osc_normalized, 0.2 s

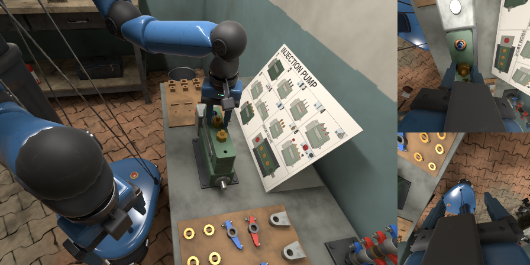R 333 -360 182, 0 0 -100, -50 -87 0, 94. L 514 -50 180, 0 0 -100, 100 -8 0, 37. Base. Camera 476 -474 590, -2 67 -74, 100 7 3

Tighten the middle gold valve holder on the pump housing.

[0.000, 0.000, 0.000, 0.000, 0.000, 0.000, -1.00, 0.001, -0.002, 0.004, 0.000, 0.000, 0.373, 0.22, 0.000, 0.000, 0.000]
